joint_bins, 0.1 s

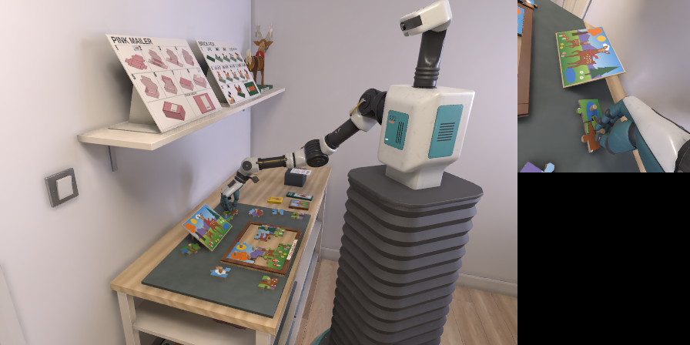R joints 18 40 57 57 -50 -38, 461 -551 40, -2 -5 -100, 99 14 -2, 3, tips 15 37 125, 24 53 126, 6 57 125, -10 42 59, -21 40 54. Torso joints 431. Base. Camera 784 775 742, -31 -88 -36, -95 32 1

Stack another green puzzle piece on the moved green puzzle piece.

129 128 126 129 128 126 0 128 128 128 128 128 128 128 128 128 128 128 128 128 128 128 128 128 128 128
